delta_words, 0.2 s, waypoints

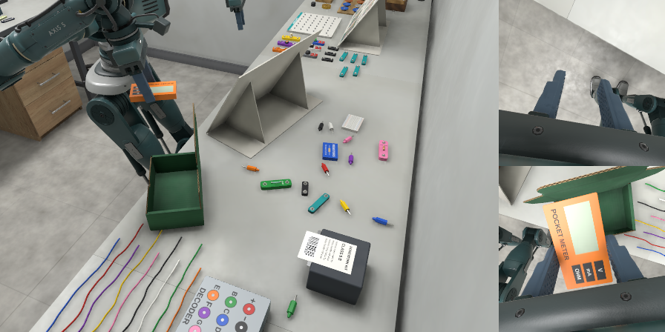R -222 434 723, 22 98 3, 14 0 -99, 55. L -34 609 1521, 15 99 -1, -13 1 -99, 40. Base. Camera 1558, 0 68 73, 100 0 0

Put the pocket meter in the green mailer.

R right 1 down 84 away 3 ccw 1 close 9 L right 0 B500500500
